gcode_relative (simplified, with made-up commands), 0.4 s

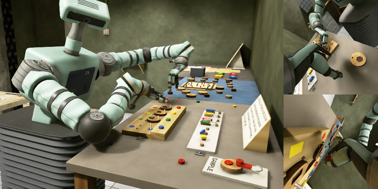R 507 127 856, 86 29 -42, -32 95 0, 8, tips 13 25 105, 13 54 106, 5 36 59. L 502 277 883, 0 0 -100, 18 98 0, 42, tips 13 -2 105, 13 -77 105, 5 -37 63. Base. Camera 776 -846 1118, -35 91 -23, 93 37 1

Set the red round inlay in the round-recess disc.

T1 G91 G1 X-5.1 Y3.6 Z-8.5 A0.2 B-0.7 C0.4 S0.0
T2 G91 G1 X-0.1 Y0.3 Z0.0 A0.0 B0.0 C0.0 S42.4
M100 (base) 0.3 -0.1 0.0
